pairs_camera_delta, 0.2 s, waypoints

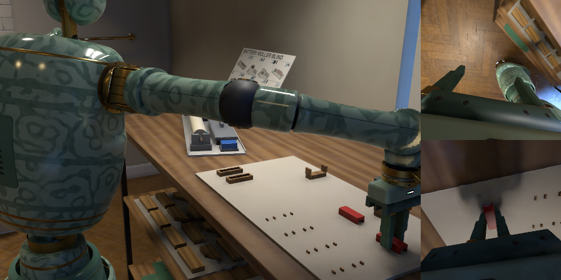R 343 188 799, 1 95 30, -89 15 -43, 20. L -534 -154 1567, 1 95 30, 81 17 -56, 110. Base. Camera 442, -1 -95 -30

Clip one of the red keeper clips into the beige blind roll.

R: position x=+0 y=+1 z=+1 grip=-11 | L: position x=+0 y=+0 z=+0 | base forward=+0 left=+0 turn_left=+0.0
